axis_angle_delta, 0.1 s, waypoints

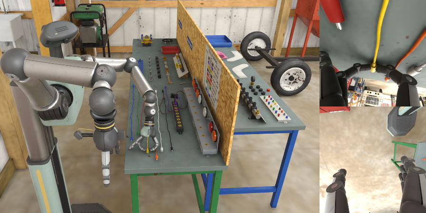R 340 -592 434, 0 0 -100, 0 100 0, 126, tips 0 -75 145, 23 74 147, 0 74 147, -23 74 147. L 470 15 4, -10 -48 -87, 99 -1 -10, 8, tips 0 15 129, 23 -101 131, 0 -11 131, -23 -102 130. Base. Camera 460 -1316 1057, 5 87 -49, 100 -6 0

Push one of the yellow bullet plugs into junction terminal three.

right position: 0.0 0.0 0.0; rotation: -0.73 -0.68 -0.05 0.1
left position: 0.0 0.0 0.8; rotation: 0.51 -0.16 0.85 0.6; gripper: 0.0; thumb: 0.0 -1.8 -1.3; index: 0.0 0.6 0.5; middle: 0.0 2.8 -2.4; ring: 0.0 0.6 0.5
base: 0.0 0.0 0.0
